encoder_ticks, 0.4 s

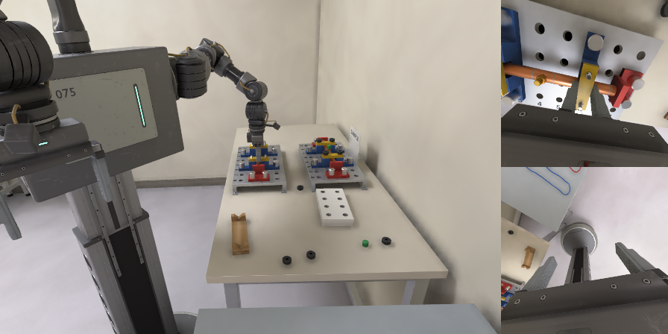R joints 119 27 -82 138 -84 33 -155, 352 -160 390, 0 0 -100, 0 -100 0, 110. L joints 81 138 -120 116 -54 -9 -72, -21 614 96, 0 0 -100, 70 -72 0, 23. Torso joints 860. Camera 801 -205 611, -66 61 -43, 70 71 -6
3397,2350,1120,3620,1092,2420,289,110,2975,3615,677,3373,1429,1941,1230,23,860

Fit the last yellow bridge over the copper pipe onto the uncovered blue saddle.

3397,2350,1119,3619,1092,2420,289,110,2975,3615,677,3372,1429,1941,1230,38,860
